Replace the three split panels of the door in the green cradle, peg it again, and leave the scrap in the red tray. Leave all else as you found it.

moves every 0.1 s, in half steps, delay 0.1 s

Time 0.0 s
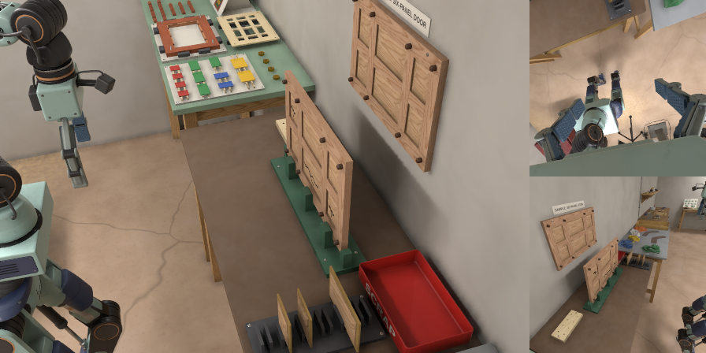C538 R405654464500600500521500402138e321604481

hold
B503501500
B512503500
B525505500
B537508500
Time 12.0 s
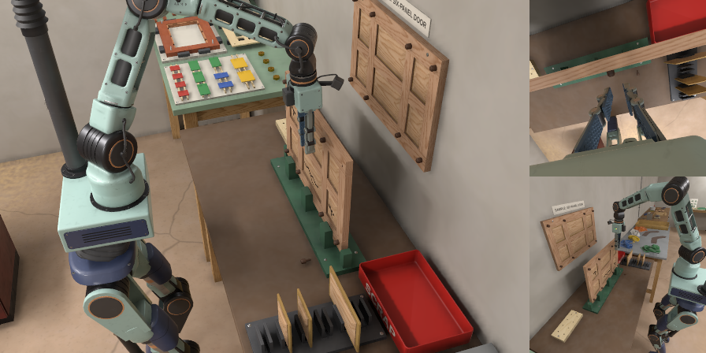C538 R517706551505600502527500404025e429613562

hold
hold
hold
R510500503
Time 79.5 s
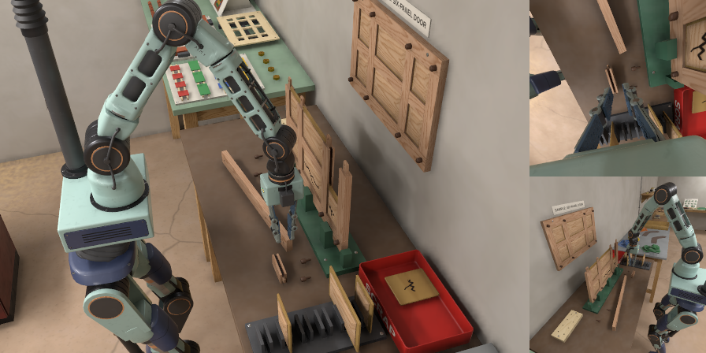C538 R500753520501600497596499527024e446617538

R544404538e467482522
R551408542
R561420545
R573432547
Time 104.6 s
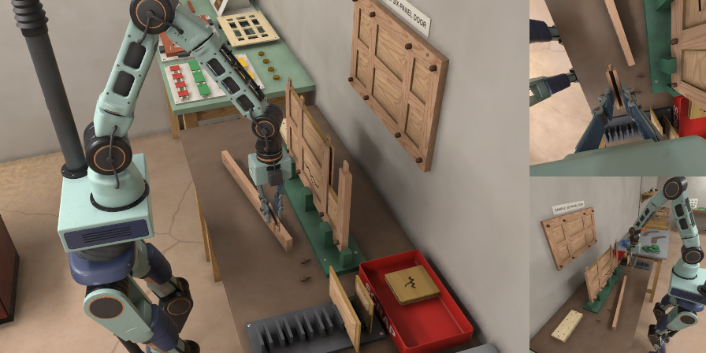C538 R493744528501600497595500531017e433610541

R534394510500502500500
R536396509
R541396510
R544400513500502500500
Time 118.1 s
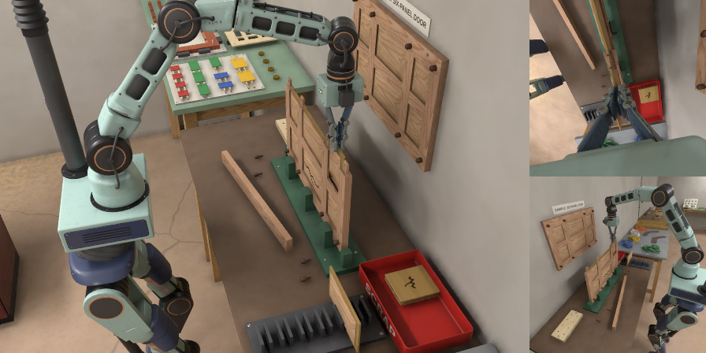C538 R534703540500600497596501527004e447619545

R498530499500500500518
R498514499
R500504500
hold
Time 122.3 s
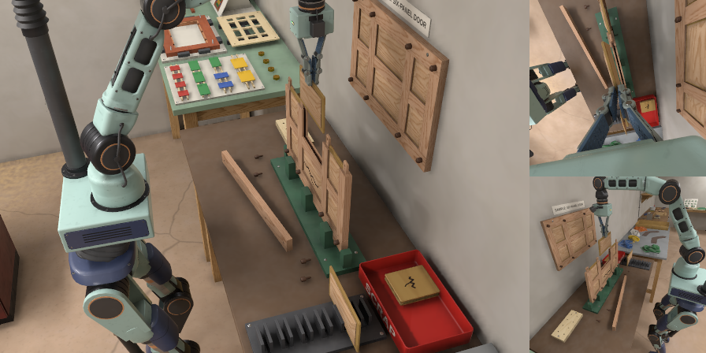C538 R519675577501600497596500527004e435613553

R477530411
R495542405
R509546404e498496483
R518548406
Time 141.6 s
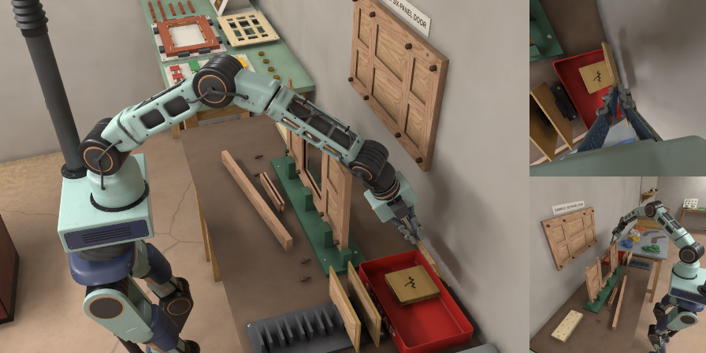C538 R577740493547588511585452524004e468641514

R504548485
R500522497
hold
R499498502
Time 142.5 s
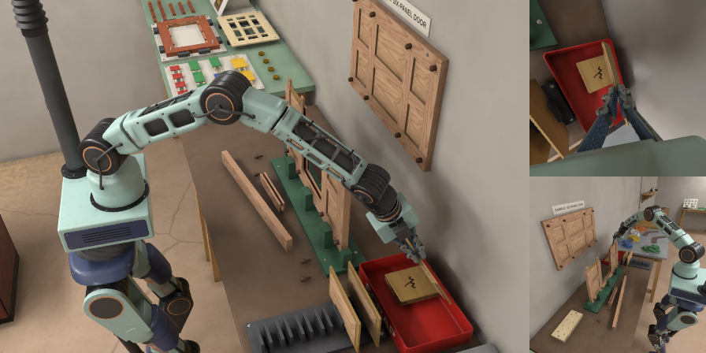C538 R578750490547587511584452524004e472649510

R513536503500500500512
R506520502
hold
R500498500
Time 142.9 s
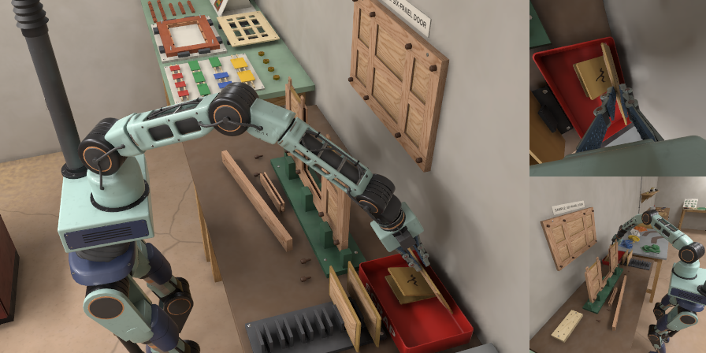C538 R581758491547588511584452524017e475655509

R500502497500500500510
R497514497
R494528498500502500513
R487538497
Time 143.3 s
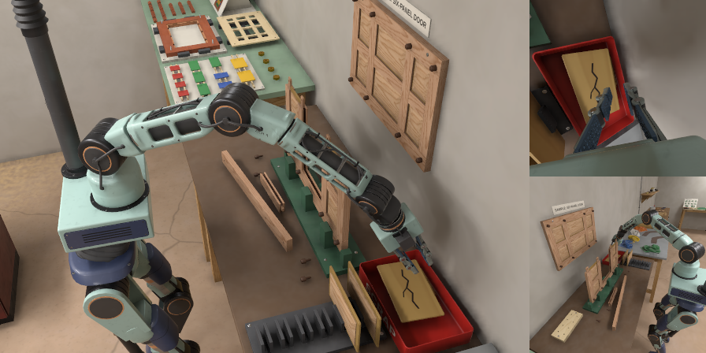C538 R581758491547588511584452524028e475656509

R478544495500500500519
R477546494
R481544495500500500523e501510493
R483536496
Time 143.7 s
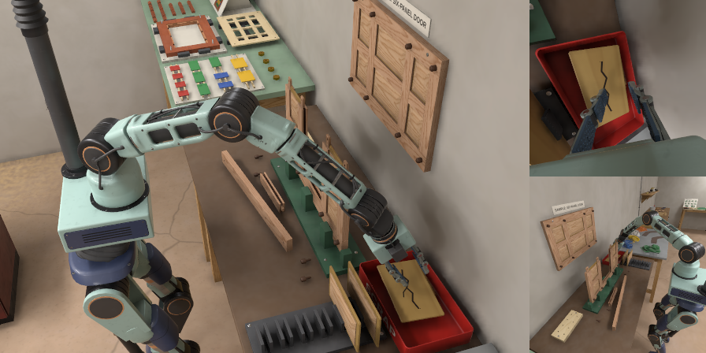C538 R577768490547588510584452524052e475658506

R481528498
R482516493
R482508493
R488500495
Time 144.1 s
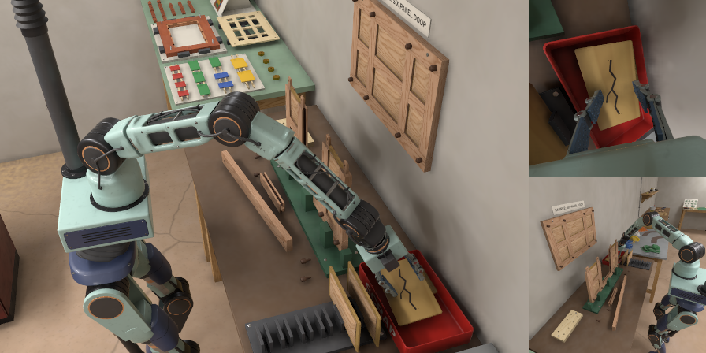C538 R573774489547588510584452524065e475659504

hold
hold
hold
R502482501
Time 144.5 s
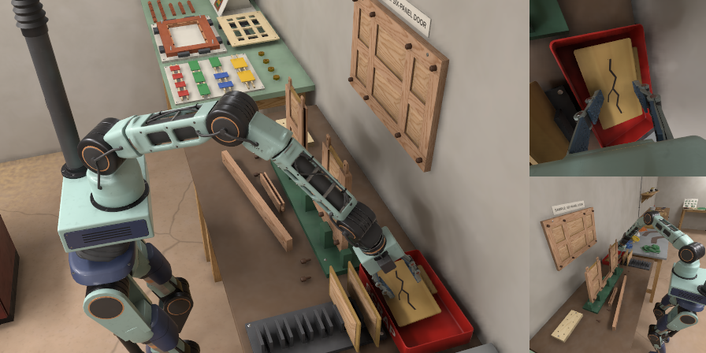C538 R571774489547588510584452524065e474657504

R498462499500500500460
R488434495498500506460
R475416490495500512460
R458410481495500519500
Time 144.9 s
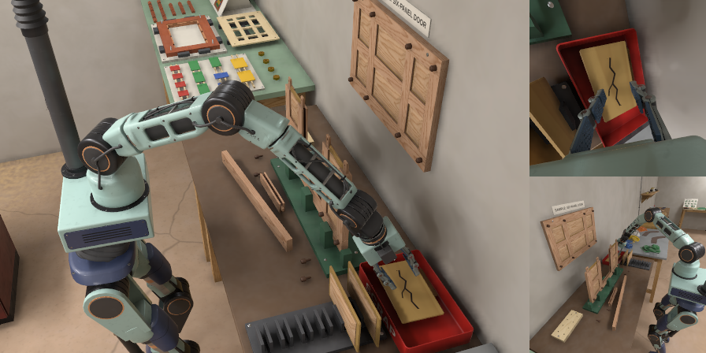C538 R570763488545589510586454524048e472652506

R443416471493500528500
R430426466490500534500
R420440462491500536500e490476531
R411458458491500536500
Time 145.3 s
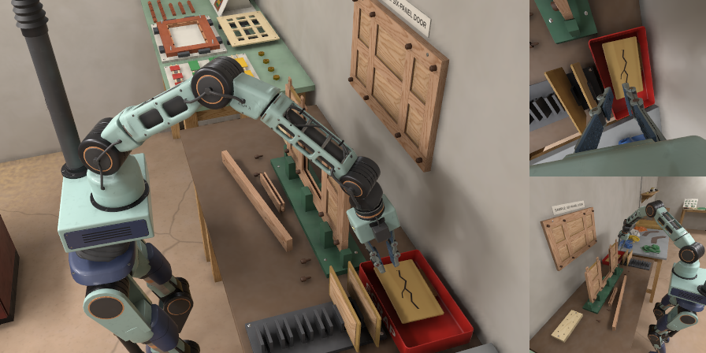C538 R556746482526596504593474526023e467641513

R408480455490500534500
R412510456491500529500
R423536465494500523500
R449546477
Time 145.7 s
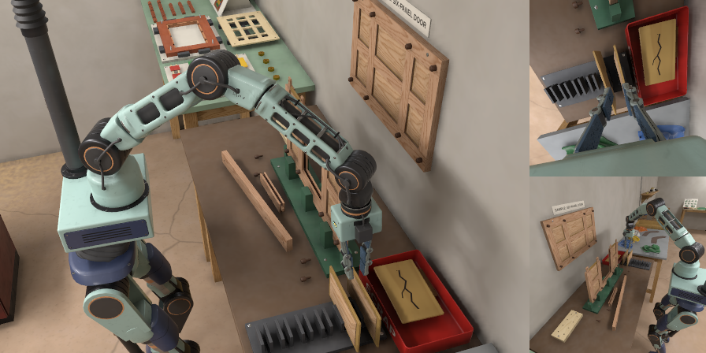C538 R537744473504600498596496527023e466638515

R476540488498500506500
R491524495
hold
hold
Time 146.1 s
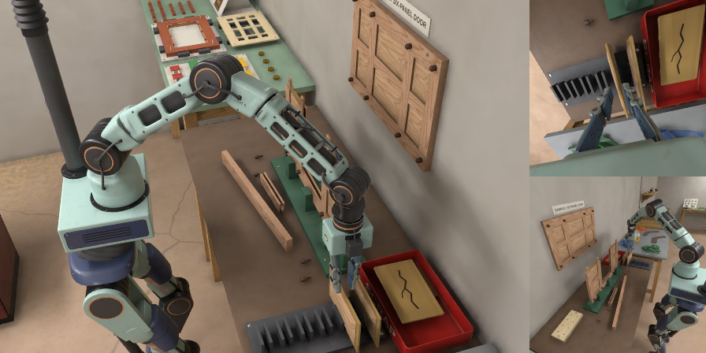C538 R532751471500600497596501527023e467640514

hold
R503516500
R504530501501498498500
R503536500
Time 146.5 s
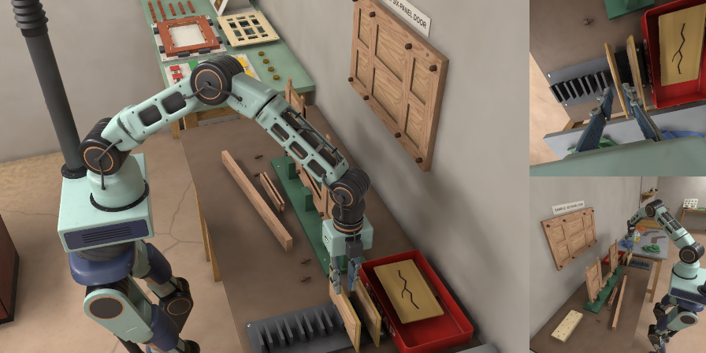C538 R533753471500600497596501527023e467640514

R500530500
R500518500
hold
hold
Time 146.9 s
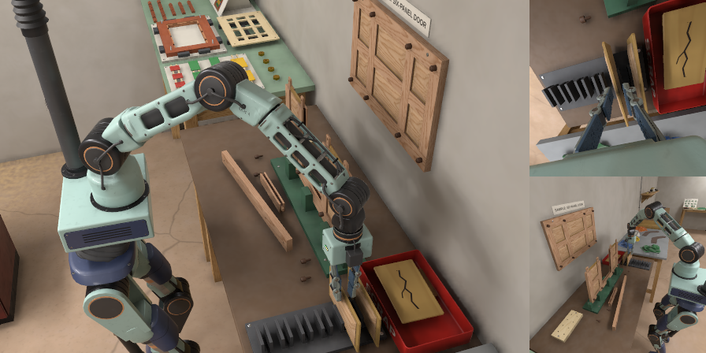C538 R533758471501600498596500528023e469643513

R500500500500500500476
hold
hold
hold
hold
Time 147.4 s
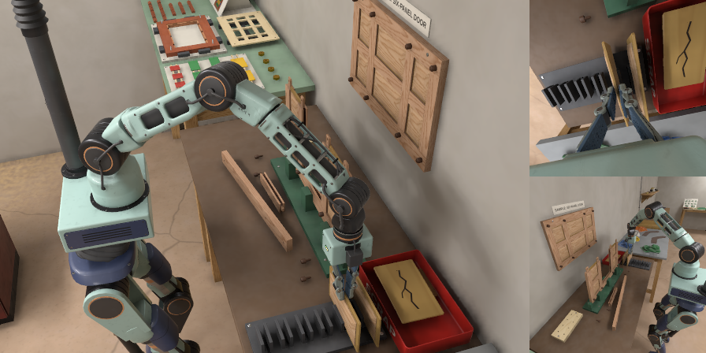C538 R533758471501600498596500528005e469643513

hold
hold
hold
R500480500
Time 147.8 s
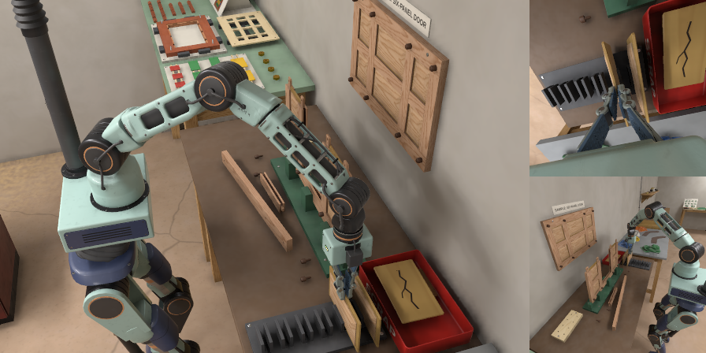C538 R533758471501600498596500528004e469643513

R500458500e490482512
R499426504
R497406513
R494398529
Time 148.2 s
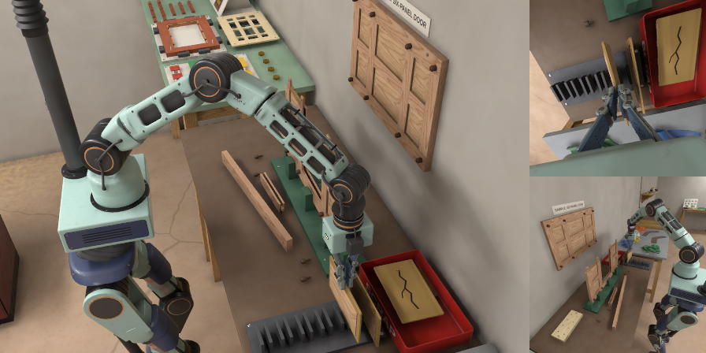C538 R533747472501600498596500528004e467639515

R491404549
R488412565
R484418573
R485424578
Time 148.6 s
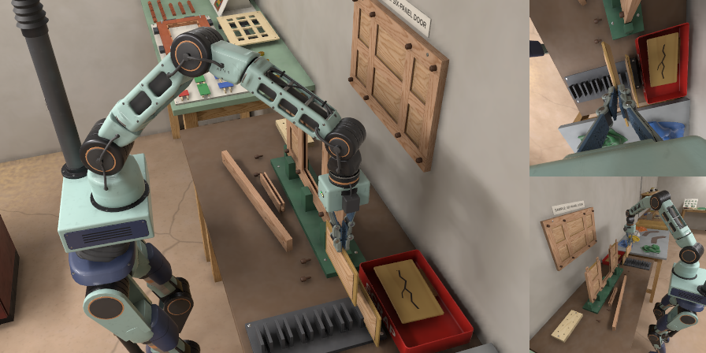C538 R531727483501600497596500528004e458627521

R485428584e462462544
R486428587
R488428584
R488428584
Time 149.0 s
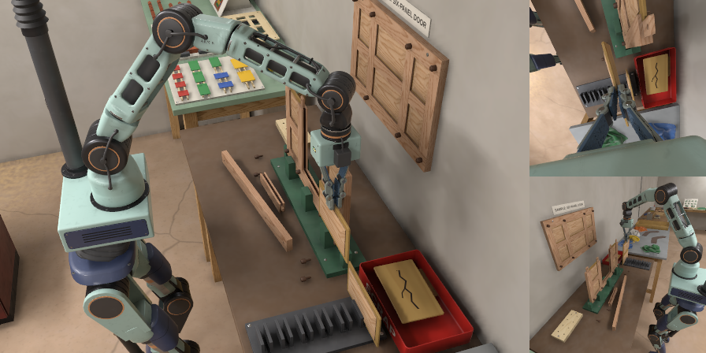C538 R528711501501600497596500528004e448618531

R490428585
R491430586
R493432587
R493434587
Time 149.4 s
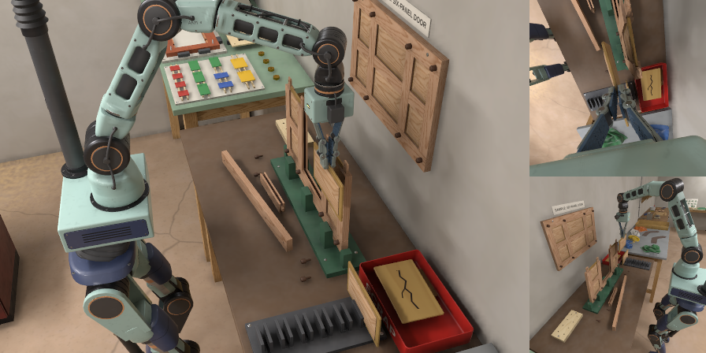C538 R526695520501600497596500528004e440613536

R493432590
R493436593
R494442596
R494448599
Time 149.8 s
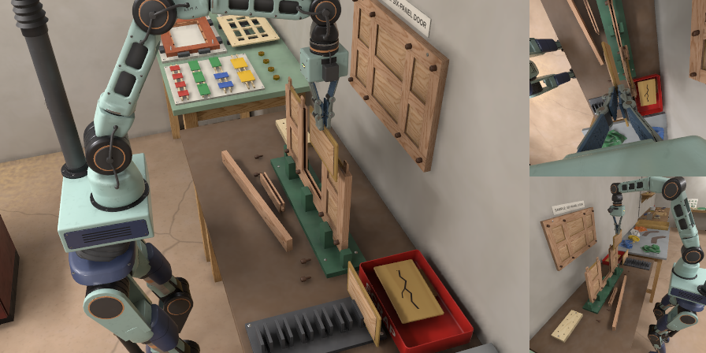C538 R524681540501600497596500527004e436611541

R494454601e505510535
R496460603
R495468607
R496484600
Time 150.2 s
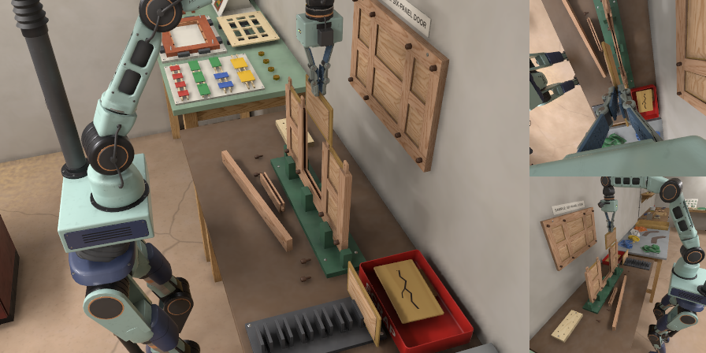C538 R523671562501600497596500527004e437613548

R496500593
R498516566
R499526533
R500518510
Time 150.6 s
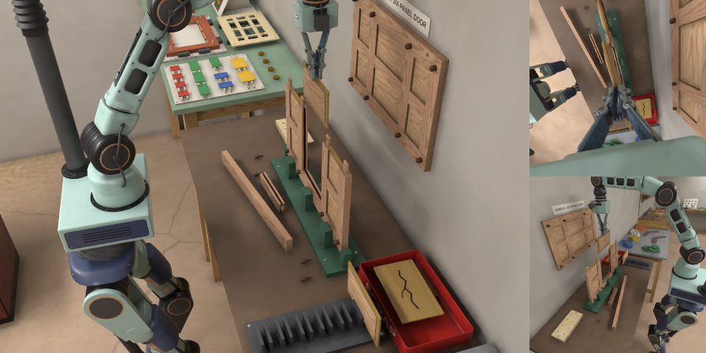C538 R523672579501600497596500527004e439616555

hold
hold
hold
R500514500499502502500
R502528501
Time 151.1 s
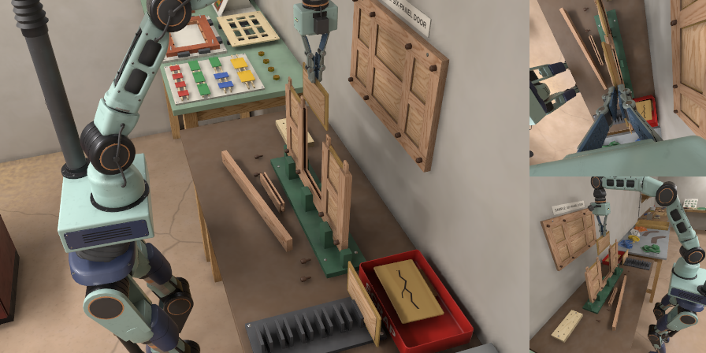C538 R523674580501600498596500527004e439616555

R502540501
R500542500
R498536499
R499528502
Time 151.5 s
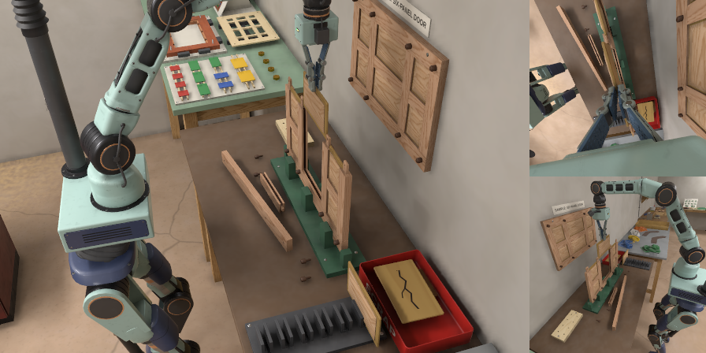C538 R523682580500600497596501527004e439617556

R499514502
R500504500
hold
hold
R500516500
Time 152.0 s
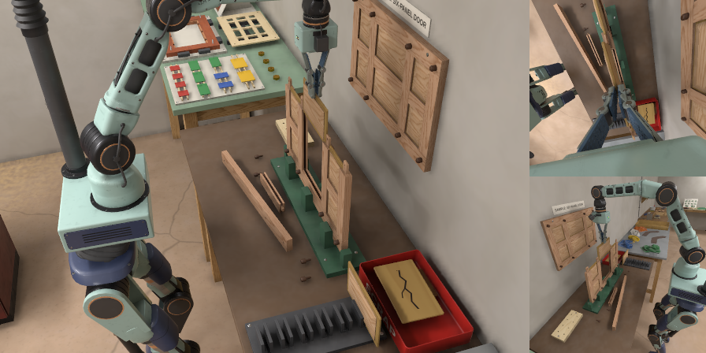C538 R523686580500600497596501527004e439617556

R500536500
R500560500
R500578500e503504513
R498588499
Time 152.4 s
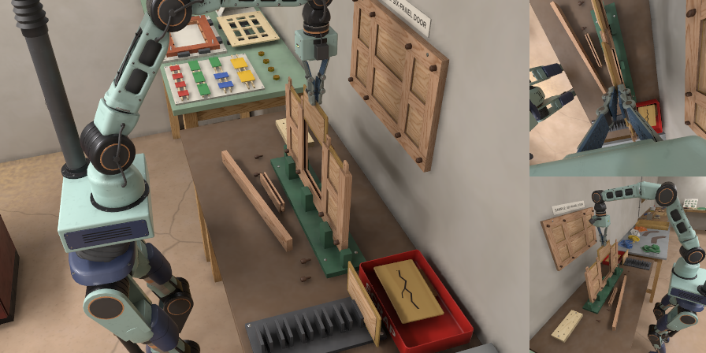C538 R523693580500600497596501527004e439617556

R498590499
R498592499
R500592500
R500592500
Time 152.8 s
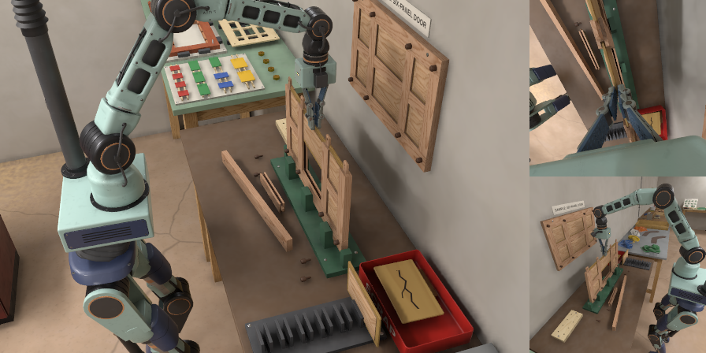C538 R523713580500600497596501527004e442619559

R500588500
R500580500
R500568500
R500548500
